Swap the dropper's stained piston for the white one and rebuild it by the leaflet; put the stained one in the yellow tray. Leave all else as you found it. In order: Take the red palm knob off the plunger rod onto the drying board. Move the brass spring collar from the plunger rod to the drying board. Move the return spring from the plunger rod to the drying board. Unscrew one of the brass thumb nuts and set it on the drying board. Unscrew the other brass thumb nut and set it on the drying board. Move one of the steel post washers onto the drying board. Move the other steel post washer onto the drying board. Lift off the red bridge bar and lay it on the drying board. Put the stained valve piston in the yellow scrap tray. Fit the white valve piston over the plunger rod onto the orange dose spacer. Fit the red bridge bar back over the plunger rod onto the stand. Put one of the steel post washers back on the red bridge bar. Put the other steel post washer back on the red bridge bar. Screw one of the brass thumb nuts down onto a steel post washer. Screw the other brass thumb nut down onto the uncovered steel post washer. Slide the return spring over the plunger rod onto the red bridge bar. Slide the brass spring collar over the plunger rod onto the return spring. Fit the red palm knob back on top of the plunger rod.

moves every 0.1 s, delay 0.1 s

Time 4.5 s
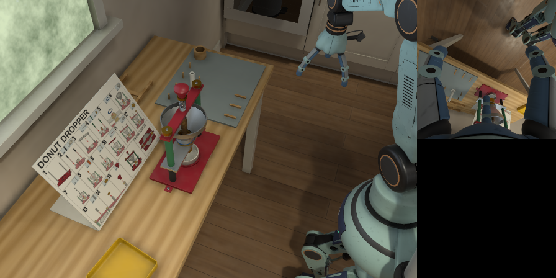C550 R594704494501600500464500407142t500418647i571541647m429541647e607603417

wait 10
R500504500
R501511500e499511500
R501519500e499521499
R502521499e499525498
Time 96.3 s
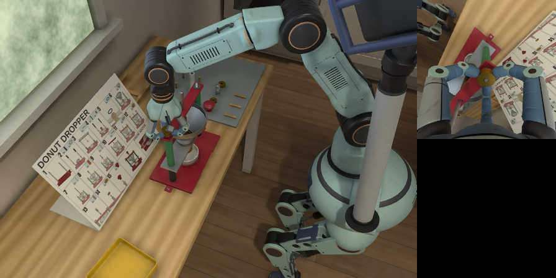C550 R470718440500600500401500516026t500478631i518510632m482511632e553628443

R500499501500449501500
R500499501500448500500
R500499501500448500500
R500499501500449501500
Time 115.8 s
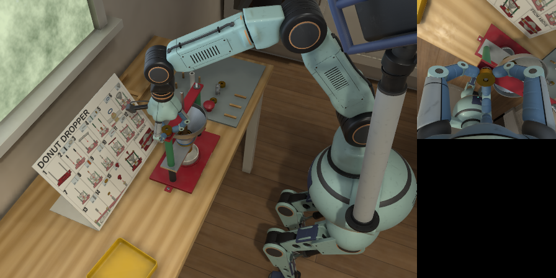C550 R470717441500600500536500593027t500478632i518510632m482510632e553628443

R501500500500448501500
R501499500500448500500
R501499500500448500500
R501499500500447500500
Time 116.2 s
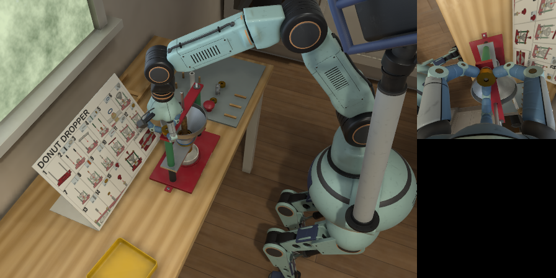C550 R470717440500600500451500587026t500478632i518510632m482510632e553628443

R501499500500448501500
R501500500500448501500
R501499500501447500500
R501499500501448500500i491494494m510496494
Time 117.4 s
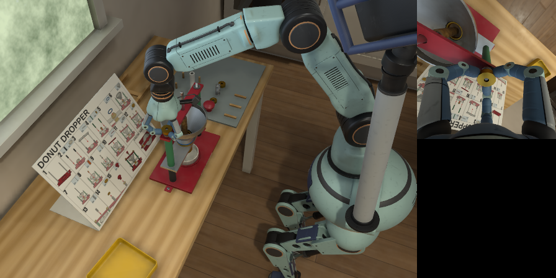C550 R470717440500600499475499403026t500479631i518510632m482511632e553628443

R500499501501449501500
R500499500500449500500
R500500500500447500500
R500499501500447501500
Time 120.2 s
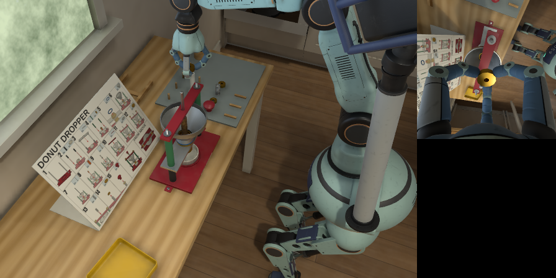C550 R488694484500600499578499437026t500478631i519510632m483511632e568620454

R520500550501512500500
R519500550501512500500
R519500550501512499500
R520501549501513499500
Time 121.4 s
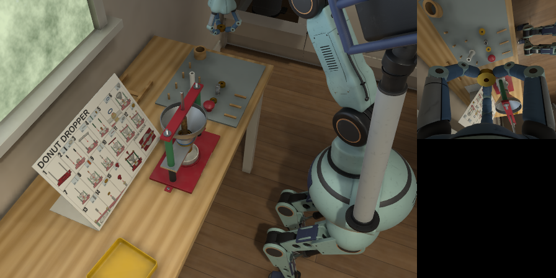C550 R514704548500600499526499404026t500478631i519510632m483511632e567630480

R512541531501517500500
R510544526501516500500i489496494m509495494
R508548520501516500500
R506550516501516500500
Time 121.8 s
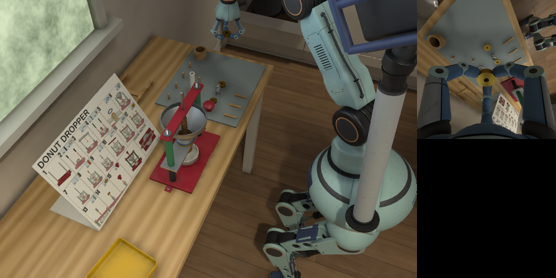C550 R519722561500600499501499400026t500478631i518510632m483511632e565639491

R505552511500515500500
R503552507500513500500
R502552504501513500500
R501552501501513500500
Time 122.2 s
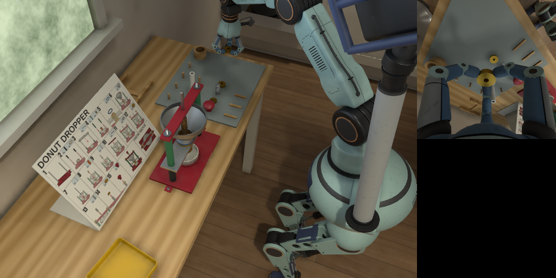C550 R522744567500600499479499402026t500478631i518511632m483511632e562648499

R500552500500511500500
R499551500500509500500
R500544500
R500534500501502501500
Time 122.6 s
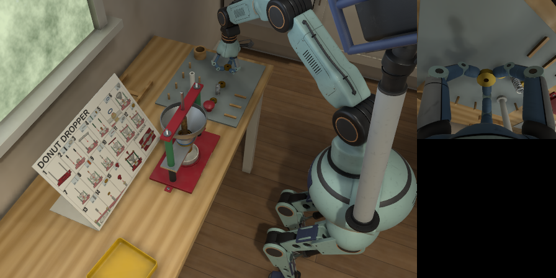C550 R522768567500600499462499407026t500478631i518511632m483511632e558659504

R500524500
R501514500m511496494
R501506500t500504498i492496496m509497495
Rt500503499i493497497m507498497
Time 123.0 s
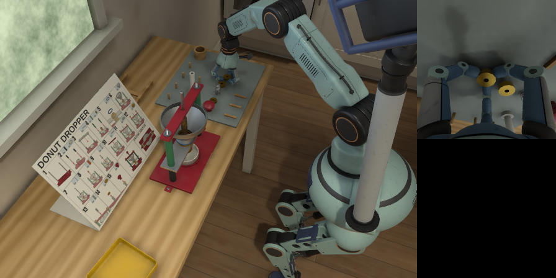C550 R522778567500600500460500408026t500478631i518511632m483511632e557665507

R500502499t500504498i492496496m508497496
Rt500505498m509497495
Rt500504498i493497497m508497496
Rt500501499i497499499m503499499
R501501500t500499500i501501500m499500500
R501499500t500497500i503502500m497502500
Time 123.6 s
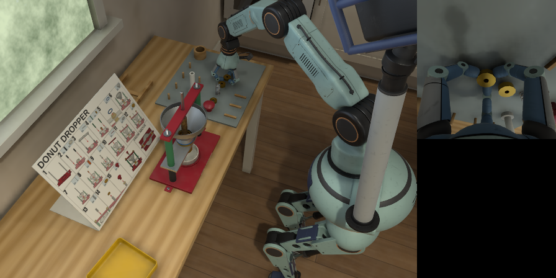C550 R522779567499600500461500408027t500478631i518511632m482511632e557665507

R500498500t500496500i503502500m497502500
R500498500
Ri502501500m497501500
Rt500499501
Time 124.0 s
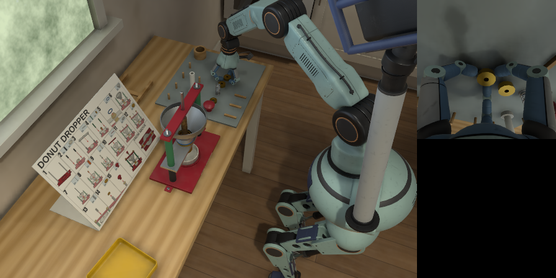C550 R522778567500600500461500408034t500474631i521513632m479513632e557664507

Ri502501500
R500498500i501501501
R500490500t500500501
R500479500t500504501i497498501m503498501
R500465500t500503500i498498499m503498499
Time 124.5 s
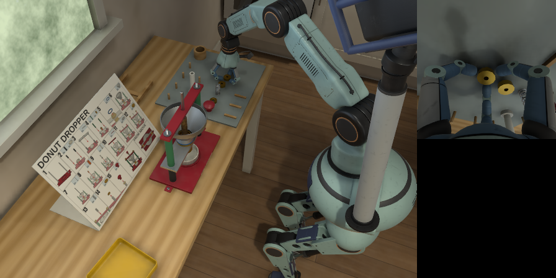C550 R522777567500600500461500408038t500473632i523514632m477514632e557663506

R500453500t500503500i497498500m502498500
R500446500t500502499i496498498m503498498
R500446499t500499500i500500501m500500501
R499445497t500502498i496498498m504498498
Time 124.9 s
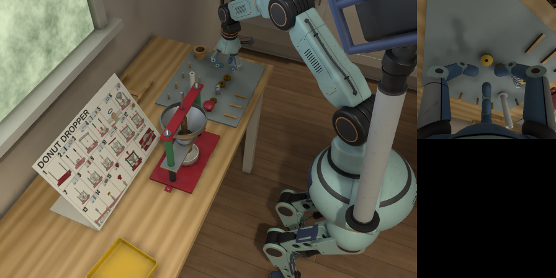C550 R522761567499600500461500408031t500476632i521512632m480512632e560653501

R497446495t500499501i501500501m499500501
R496446492t500500501
R495446488t500500501
R493449482
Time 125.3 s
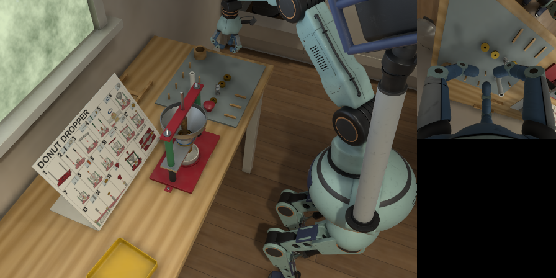C550 R521734565499600500460500408029t500477632i519511632m481511632e564643495

R491452478
R489455473
R486458467
R485464461
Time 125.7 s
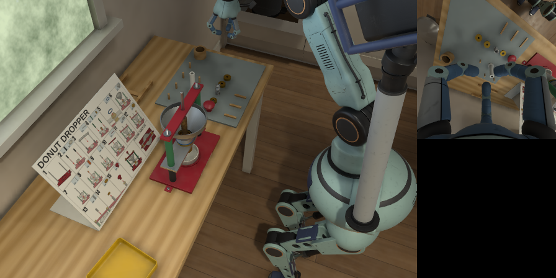C550 R517712555500600501460500408030t500477633i520511633m480511632e566634485

R483469456
R481476453
R480482452499499500500
R481487451
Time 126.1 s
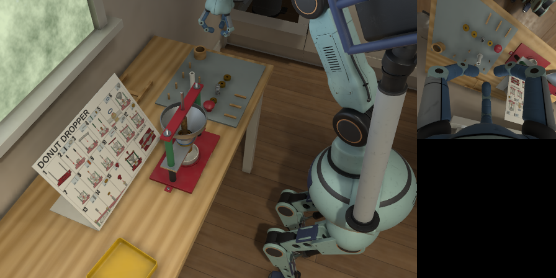C550 R510698537500600501460501408030t500477633i520511633m480511632e568626473

R481491450
R479495448
R479498448
R480499449
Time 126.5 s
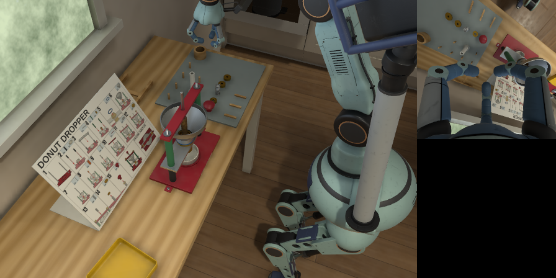C550 R501694515500600501461501408030t500477632i520511633m480511632e570621463

R480499449499500500500
R479500448
R479500448
R480500449499500500500
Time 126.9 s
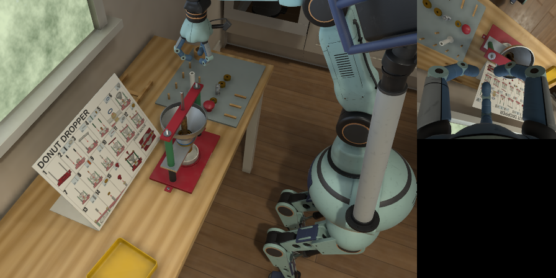C550 R491694492500600501461501408030t500477632i520511633m480511632e569620456

R480500448
R480500449
R479500449499500500500
R479500448
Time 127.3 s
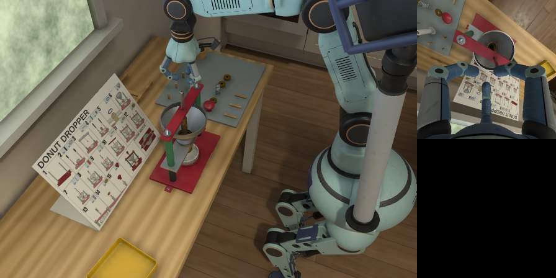C550 R484694473500600501461501408030t500477632i520511633m480511632e566620450

R480501449
R482505454
R485512461
R490524474
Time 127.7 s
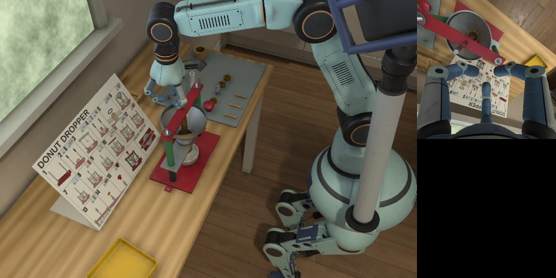C550 R473695448500600501461501408030t500477632i520511633m480511632e560623445

R495534487
R498532495
R499525499
R500513500
